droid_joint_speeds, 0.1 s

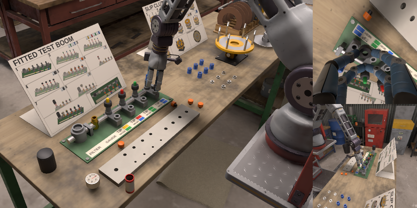R joints 9 44 107 15 25 -151, 793 -58 903, 10 9 -99, -63 77 0, 23, tips 19 -18 147, 18 21 147, -18 7 142, -18 -5 142. Torso joints 504. Base. Camera 162 734 1576, 48 -63 -61, -78 -63 3

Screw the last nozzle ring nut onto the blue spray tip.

[0.06, 0.02, -0.54, -0.06, 0.63, -0.62, 0.93, 0.000, -0.016, 0.006, 0.000, 0.021, 0.005, 0.000, 0.018, 0.007, 0.000, -0.017, 0.007, 0.000, 0.000, 0.000, 0.00]
